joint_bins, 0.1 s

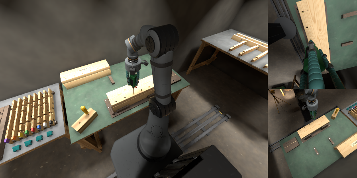R joints 46 -45 13 114 -16 63 -136, 472 -116 284, 0 1 -100, 88 47 0, 49. Torso joints 859. Base. Camera 4 133 867, 55 -30 -78, -48 -88 0

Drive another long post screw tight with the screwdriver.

128 128 128 128 128 127 128 79 128 128 128 128
